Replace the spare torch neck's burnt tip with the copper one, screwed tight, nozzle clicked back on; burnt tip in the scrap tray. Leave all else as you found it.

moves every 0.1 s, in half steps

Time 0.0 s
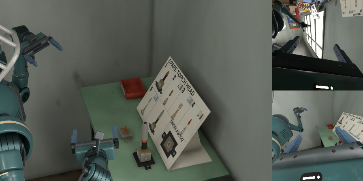C535 R467715515490506599599491510110e423766445 L415713624567506426573477564110e367784660

hold
R500496500 L500496500
R500484500e500484500 L500484500e500484500
R500468500e500468500 L500470500e499468497
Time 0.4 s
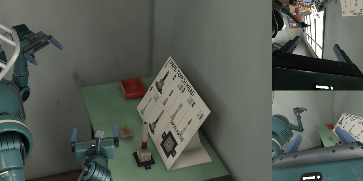C535 R467713515490506599599491510110e423765444 L415710624567506426573477564110e367783660

R500456500e500456500 L500456500e500456500
R500448500e505450498 L500446500e504448508
R500448500e505450498 L500446500e504448508
R500454500e500456500 L500454500e501454503
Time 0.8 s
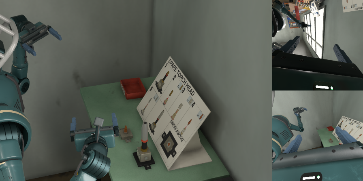C535 R467702515490506599599491510110e424755444 L415700624567506426573477564110e368772662

R500458500e500458500 L500458500e500458500
R500460500e500460500 L500460500e501460498
R500460500e500460500 L500460500e500460500
R500462500e500460500 L500462500e499462497
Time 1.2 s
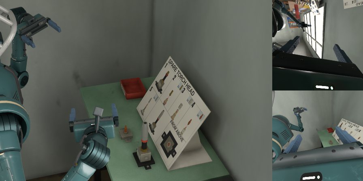C535 R467693515490506599599491510110e424746444 L415691624567506426573477564110e368763661

R500460500e500460500 L500460500e498460499
R500464500e497462501 L500464500e498464495
R500476500e492472504 L500476500e493476489
hold
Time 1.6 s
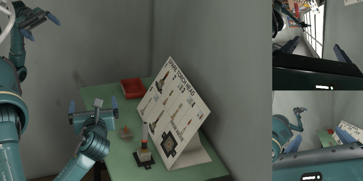C535 R467687515490506599599491510110e423738444 L415685624567506426573477564110e367756660

hold
hold
R500498500
hold
B501499497
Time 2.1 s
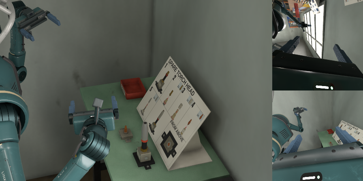C535 R467687515490506599599491510110e423738445 L415685624567506426573477564110e367756660

L500500500 B506493488
B513484473
B519476459
B522471451
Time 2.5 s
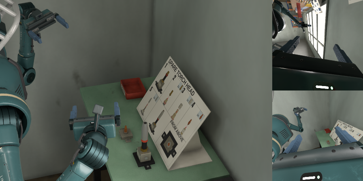C535 R471687505497507600600491503110e422738437 L426685617562506421577477559110e381756656

B522471451
B519475457
B513482469
B506492484
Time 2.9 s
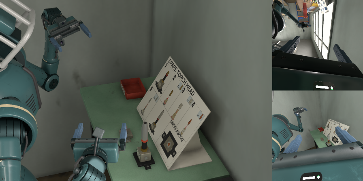C535 R476687484510506599599491491110e419738424 L446685602551507414584477549110e406756646

hold
hold
hold
hold
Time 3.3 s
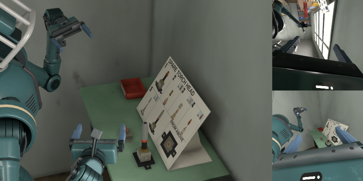C535 R475687484511506599599491490110e418738424 L446685602551506414585477548110e407756646

hold
hold
R510520514500500500460 L509514505509498497460
R524544526498502502460 L519528509517496495460
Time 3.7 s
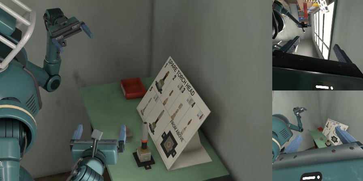C535 R476689485511506599599491490105e418739424 L447686602551508414584476548109e406756646

R537564538498502502460 L528540514525494494460
R542574545496502501460 L531548519532492491460
R545582549496502501465 L533552519534492491460
R545584549496504501500 L535552520536492491460
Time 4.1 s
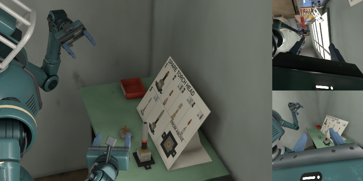C535 R485704494512509599599492489069e418741426 L453696605556522420580461545073e403756648

R547582550496504501500e508504503 L535552520536494491460
R545582551495504503500 L533552519535496493466
R544580555491506505500 L533552519535496493500
R543578561489508504500 L535552522535498493500e469486530
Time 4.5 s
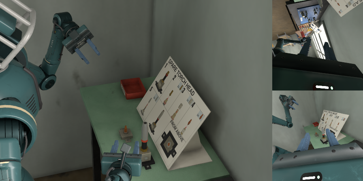C535 R494721505514513598599494487052e421742427 L461707609561539431576446536037e401756650

R540574567485512506500 L533552521535498495500e469482532
R535572572480514509500 L533552523535498495500
R529564577476516512500 L533552521537500498500
R524556579474520512500 L533552521537502498500
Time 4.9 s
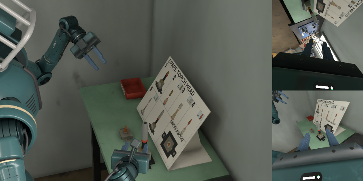C535 R502736521521527594598498479052e430739428 L468718614562554443574436520030e396753655

R517544575474520514500e561476513 L533550521537502498500
R509534570472520514500e562492528 L531550523535502497500
R506526568472520514500 L531550523535504499500
R504518565472522514500 L533550523536504502500
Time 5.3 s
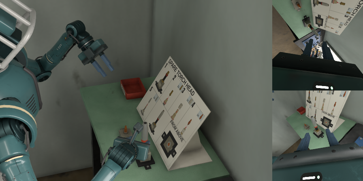C535 R504745536529548583594502466052e443737434 L475729618562566458573432501030e395751657

R502514563472522514500 L533550521536504502500
R501512561472520514500 L531550521536506504500
R499514561472520514500 L531548523536506504500e516490502
R499514561472520514500 L531548523536506504500e518492499
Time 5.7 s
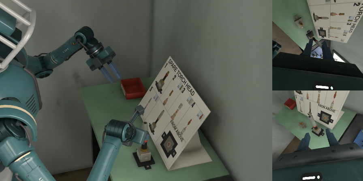C535 R504748550534567566587504451052e458741450 L482739623559577475575436480030e398748659

R497512560472520514500 L531550521534508505500
R497514558474520514500 L531550523533508507500
R501524561476518512500 L531548523533508507500
R505534557478516511500 L529546521533508509500
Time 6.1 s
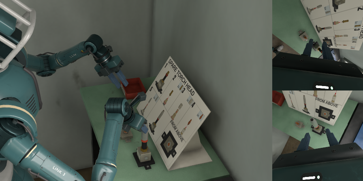C535 R504751561535580549580502440052e469741471 L488749627555583489576446463030e402745659

R510536542487510506500 L524538518527506508500
R512532524 L516526513519504505500
R507520509 L507512505510504502500
L504504501504502501500
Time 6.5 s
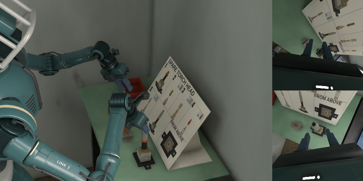C535 R506758569534585540576500435052e470741480 L492756631550586502576457452030e405744658

L500500500
hold
hold
hold
R506516511
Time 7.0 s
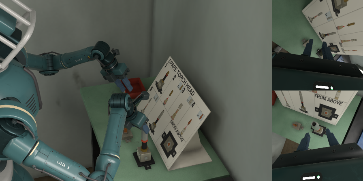C535 R506758569534585541577500436052e470741480 L493756631550587503576458451030e405744658

R513532522
R519548533
R522552538
R519550533
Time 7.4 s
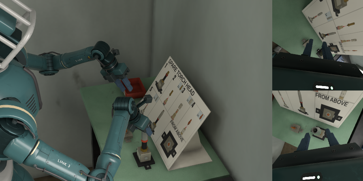C535 R510767575534585541577500436052e470744485 L493756631550587503576458451030e405744658

R517542523
R512530514
R509520509
R505510505
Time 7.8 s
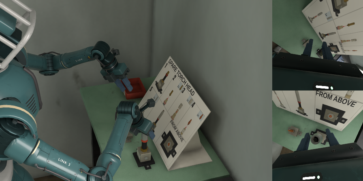C535 R512774579534585541577500436052e469745488 L493756631550587503576458451030e405744658

hold
hold
R500498500500500500460
R500500500500500500460
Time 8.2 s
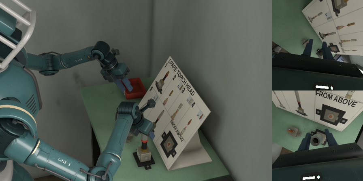C535 R513774579534585541577500436042e469745488 L493756631550587503576458451030e405744658

R500500500500500500460
R500500500500500500462
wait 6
R498498502
hold
hold
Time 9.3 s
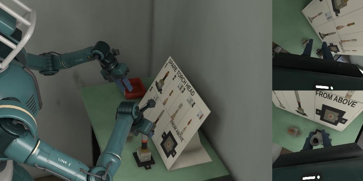C535 R513774579534585541577500436026e469745488 L493756631550587503576458451030e405744658

R498494502 L500500498502504502494
R498488502 L501500496505510507500
R498478502 L501500494507514509500
R498466502 L499500492509516509500
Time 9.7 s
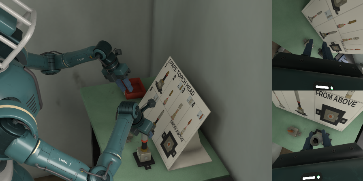C535 R513774579534585540577500436026e469745488 L493756630547588502575462445030e408743658

R498440502 L497500491509518509500
R498420502 L497500491509520509500
R500420500498500500500 L499502494508518511500e519494493
R503420496 L501502492506518511500
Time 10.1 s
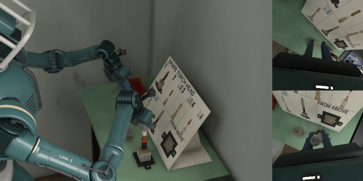C535 R512762579534585541577500436026e472739490 L493756629541591502570470435024e411741658

R502420484500502500500 L502500490506520511500
R505428466500504500500 L502498490506520511500
R510460437500508500500 L502498484505520517500e529478494
R516494411500512502500 L504500474505520521500e539466494
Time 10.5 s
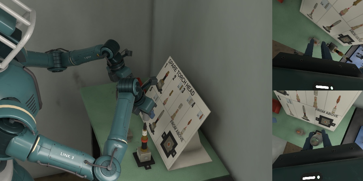C535 R513746572536584540575500433026e475734486 L493756626531595501561481423024e416738656

R516516397500512502500 L514498451505520521500e552452488
R516516397500512500500 L521496428505518519500e564442479
R516516397498512500500 L527492415503520517500e570440466
R516516399498514502500 L530492412502520514500e568446456
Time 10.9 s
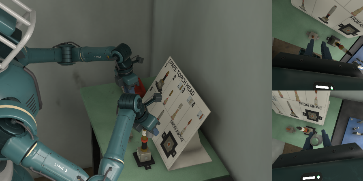C535 R517749551539585536568500427026e471736468 L497756612518598501551492414024e429727652

R516514399500514500500 L532492410502520512500e565452445
R515516401500512500500 L532492410502520512500
R513514417500510500500 L532492410500520512500
R509508443500508500500 L532492410500520512500
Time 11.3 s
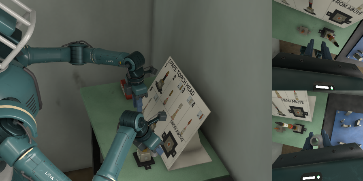C535 R520752532542585533562500422026e463736452 L503754596509600501540497408024e442719638

R503504470 L530492413500518512500
L527494419498514510500
L519504444499508506500
L510510473
